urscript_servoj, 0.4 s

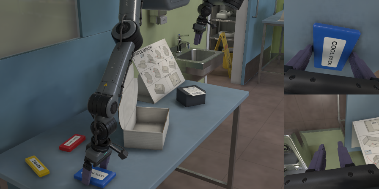R joints -66 8 68 124 -80 -22 43, 3 -518 1083, 19 0 -98, 0 100 0, 32. L joints 141 137 -148 27 -53 14 -3, -65 711 868, 26 0 -96, 2 100 0, 94. Torso joints 678. Base. Camera -713 1516 1574, 45 -81 -37, -88 -48 -2
servoj([-1.1603, 0.1473, 1.1805, 2.1577, -1.3932, -0.3827, 0.7455]) # right
rq_move(169) # right
servoj([2.4527, 2.3854, -2.5788, 0.4730, -0.9202, 0.2386, -0.0576]) # left
rq_move(0) # left
set_torso([0.678])
set_base([0.000, 0.000, 0.0000])

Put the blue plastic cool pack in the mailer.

servoj([2.4549, 2.3840, -2.5794, 0.4672, -0.9210, 0.2370, -0.0600]) # left
set_base([0.000, 0.000, 0.0001])
